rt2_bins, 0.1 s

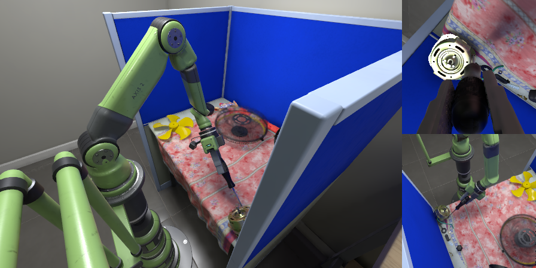R 323 -137 138, -5 -70 -72, 64 53 -56, 31. Camera 47 -410 646, 42 63 -65, 83 -56 0

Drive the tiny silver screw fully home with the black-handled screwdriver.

0 129 128 128 132 98 101 201
